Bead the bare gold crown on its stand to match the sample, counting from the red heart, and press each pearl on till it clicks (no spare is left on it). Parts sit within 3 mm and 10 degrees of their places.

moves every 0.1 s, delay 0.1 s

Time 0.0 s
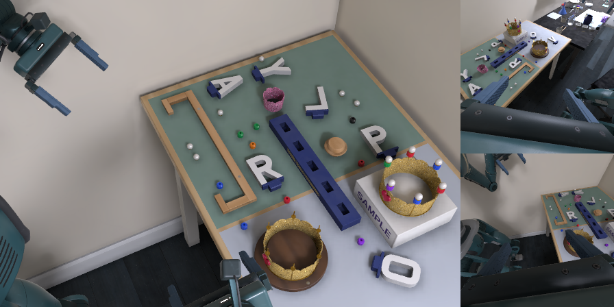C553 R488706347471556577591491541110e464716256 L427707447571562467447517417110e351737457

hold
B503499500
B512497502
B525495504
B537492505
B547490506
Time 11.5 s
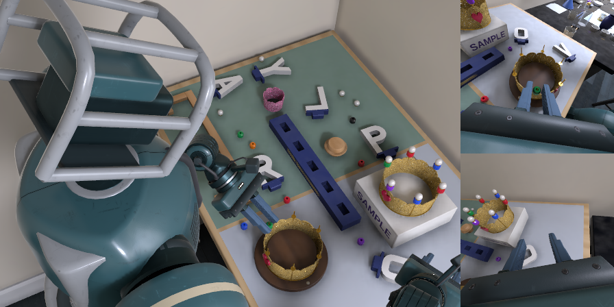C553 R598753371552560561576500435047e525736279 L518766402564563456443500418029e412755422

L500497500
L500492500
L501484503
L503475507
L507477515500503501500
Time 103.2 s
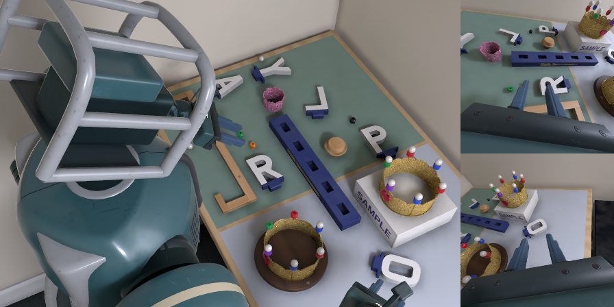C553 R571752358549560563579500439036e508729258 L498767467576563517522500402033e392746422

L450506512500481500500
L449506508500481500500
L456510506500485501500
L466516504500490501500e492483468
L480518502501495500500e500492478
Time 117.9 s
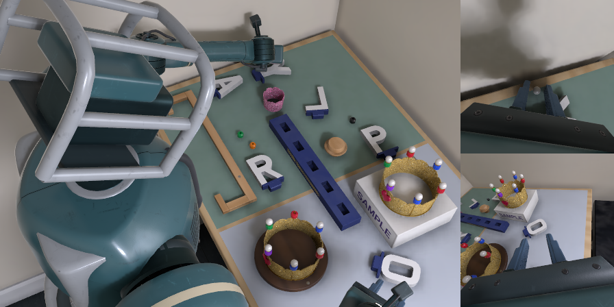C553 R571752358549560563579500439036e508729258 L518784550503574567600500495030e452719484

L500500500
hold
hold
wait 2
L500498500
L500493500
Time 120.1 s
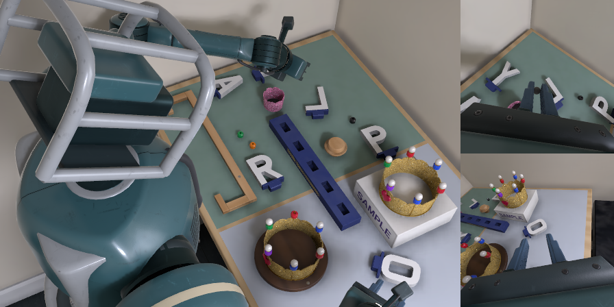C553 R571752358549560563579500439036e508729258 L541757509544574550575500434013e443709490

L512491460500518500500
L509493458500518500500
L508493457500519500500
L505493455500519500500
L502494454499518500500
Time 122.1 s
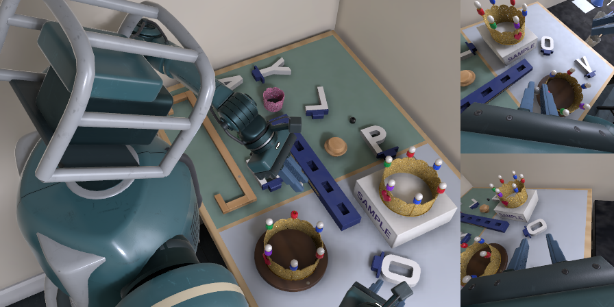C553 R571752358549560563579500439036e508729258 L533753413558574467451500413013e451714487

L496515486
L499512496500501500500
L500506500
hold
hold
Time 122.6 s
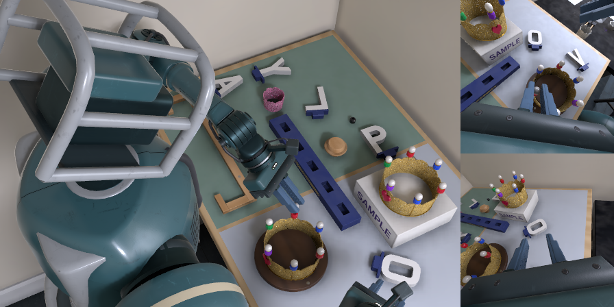C553 R571752358549560563579500439036e508729258 L532757410557574465448500414013e452718485

hold
L500501500
L500502500
L500504500
L501504500
L501504500
L500504500
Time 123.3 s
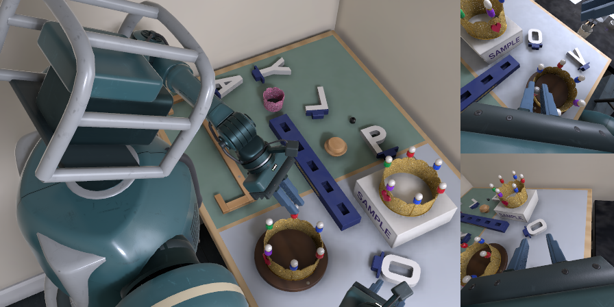C553 R571752358549560563579500439036e508729258 L533759410557574465448500414013e451718484

L500504501
L500504501
L500504500
L500503500
L500503500
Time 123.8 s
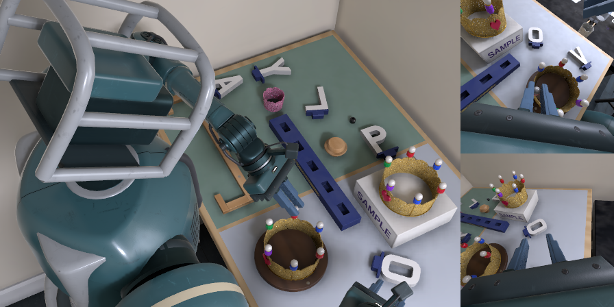C553 R571752358549560563579500439036e508729258 L533761410557574465448500414013e451719484

L500503500
hold
hold
hold
L500502500
L500504500
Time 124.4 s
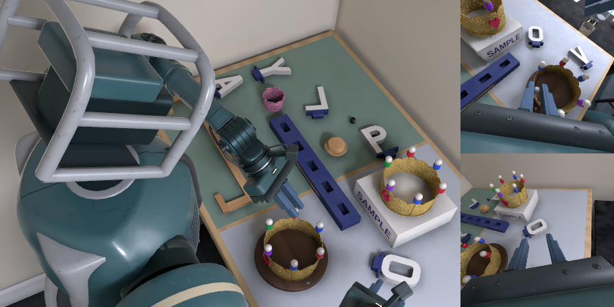C553 R571752358549560563579500439036e508729258 L533762410557574465448500414013e451720484

L499506500
L499509500
L499511500
L500513500
hold
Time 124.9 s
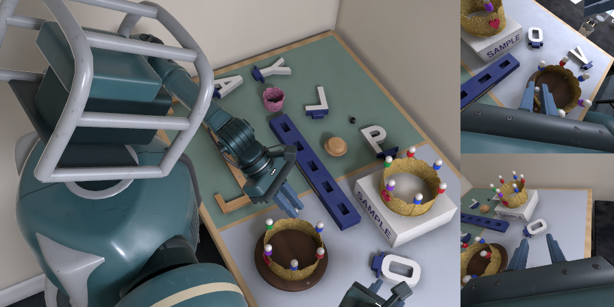C553 R570752358549560563579500439036e508729258 L533762410559573465448501414013e450720484

hold
L500511500
L500508500
L500507500
L500505500
hold
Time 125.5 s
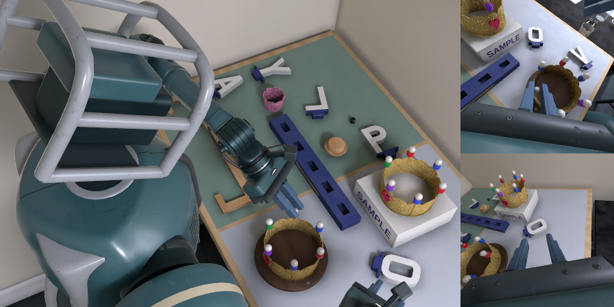C553 R571752358549560563579500439036e508729258 L533762410558574465448500414013e450720484

hold
L500500500500500500500
hold
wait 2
L500500500500500500517
hold
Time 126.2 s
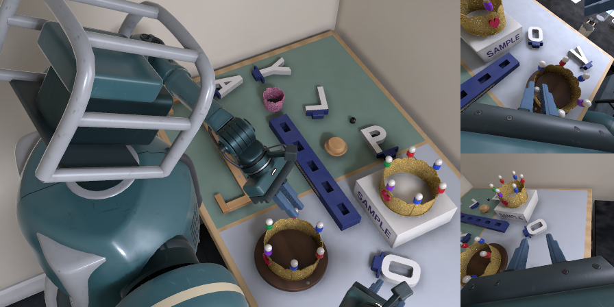C553 R571752358549560563579500439036e508729258 L533762410558574465448500414017e450720484

hold
hold
hold
L500497500
L500491501501500501500
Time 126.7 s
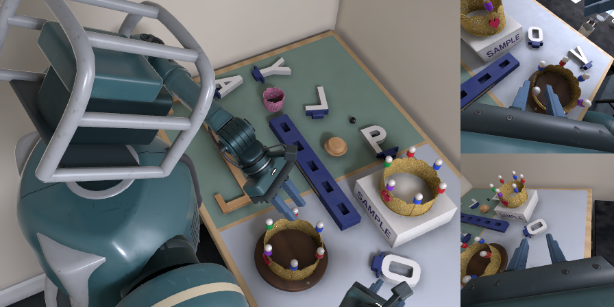C553 R571752358549560563579500439036e508729258 L532762410558574465448500414030e450720484

L500480503
L499471508
L497467519
L496465528500500500503
L496465532
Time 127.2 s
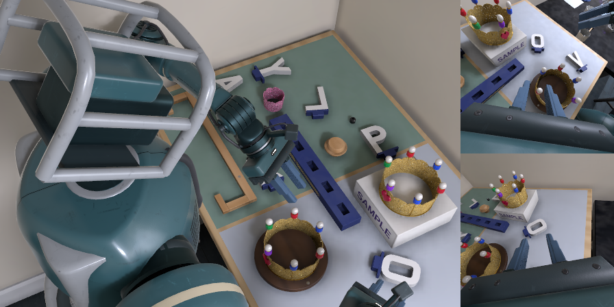C553 R571752358549560563579500439036e508729258 L531745419557574465448500414033e448711489

L496468532
L497473528
L498481522
L499493513
L499502506
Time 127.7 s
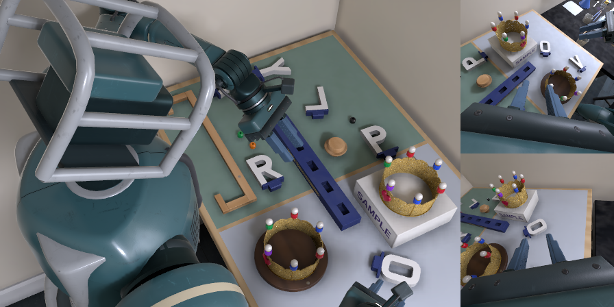C553 R571752358549560563579500439036e508729258 L530735430557574465448500415033e439701494

L500504502
hold
hold
hold
hold
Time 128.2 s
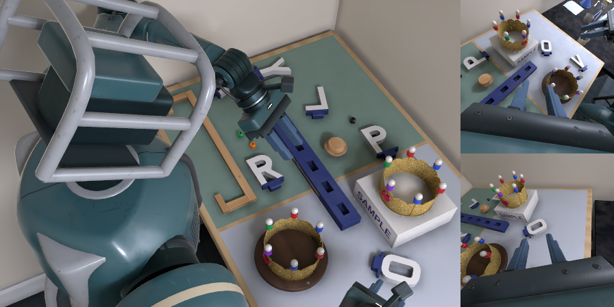C553 R571752358549560563579500439036e508729258 L530736430557574465448500415033e438701494

hold
hold
hold
hold
hold
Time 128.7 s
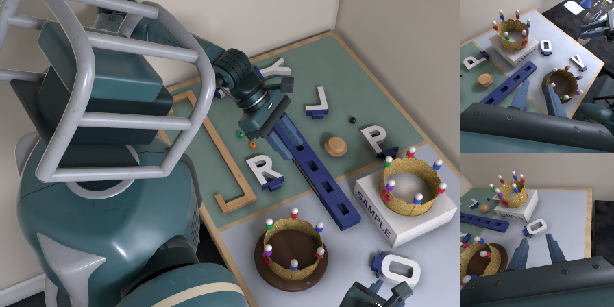C553 R571752358549560563579500439036e508729258 L530736430557574465448500414033e438701494

done
